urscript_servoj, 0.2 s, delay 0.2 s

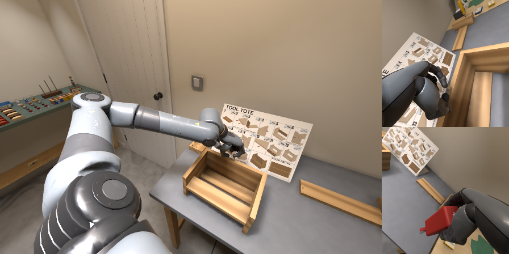R joints 6 66 21 122 79 -88 4, 500 -384 314, 0 0 -100, 92 39 0, 35, tips 7 20 122, 26 71 124, 6 71 124, -14 43 56. L joints 48 89 -61 125 71 -39 22, 547 236 169, 1 0 -100, -82 57 -1, 4, tips 17 -32 108, 25 -60 108, 6 -44 75, -13 -40 66. Torso joints 755. Base. Head 44 36. Camera 113 60 645, 58 56 -59, 69 -72 0
servoj([0.1081, 1.1603, 0.3660, 2.1239, 1.3836, -1.5327, 0.0680]) # right
rq_move(162) # right
set_thumb([0.007, 0.020, 0.122]) # right
set_index([0.026, 0.071, 0.124]) # right
set_middle([0.006, 0.071, 0.124]) # right
set_ring([-0.014, 0.043, 0.056]) # right
servoj([0.8436, 1.5615, -1.0696, 2.1805, 1.2423, -0.6728, 0.3774]) # left
rq_move(245) # left
set_thumb([0.017, -0.032, 0.108]) # left
set_index([0.025, -0.060, 0.108]) # left
set_middle([0.006, -0.044, 0.075]) # left
set_ring([-0.013, -0.040, 0.066]) # left
set_torso([0.755])
set_base([0.000, 0.000, 0.0000])
set_head([0.7641, 0.6318])

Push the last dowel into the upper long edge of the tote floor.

servoj([0.1168, 1.1645, 0.3582, 2.1204, 1.3844, -1.5329, 0.0715]) # right
rq_move(201) # right
set_thumb([0.017, 0.061, 0.108]) # right
set_index([0.024, 0.049, 0.117]) # right
set_middle([0.006, 0.050, 0.113]) # right
set_ring([-0.013, 0.043, 0.057]) # right
servoj([0.8173, 1.5313, -1.0884, 2.1556, 1.1971, -0.6540, 0.3835]) # left
rq_move(241) # left
set_index([0.025, -0.062, 0.110]) # left
set_middle([0.006, -0.044, 0.074]) # left
set_ring([-0.013, -0.040, 0.067]) # left
set_head([0.7630, 0.6324])
